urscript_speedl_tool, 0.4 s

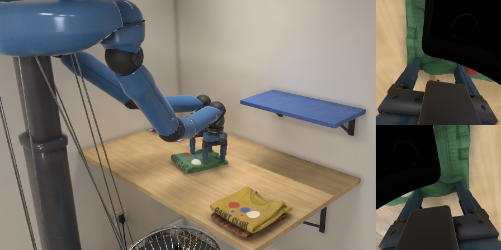R 83 784 1697, -6 100 -3, 91 7 41, 76. L 31 785 1808, -6 100 -3, -91 -7 -42, 76. Base. Camera 815, -1 34 94, 100 4 0

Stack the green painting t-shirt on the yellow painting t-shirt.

speedl(in_tool([0.002, -0.048, -0.095, -0.16, 0.01, 0.00]), a=5) # right
rq_move(92) # right
speedl(in_tool([-0.001, 0.045, -0.094, 0.15, 0.00, 0.00]), a=5) # left
rq_move(94) # left
set_base([0.000, 0.000, 0.000])
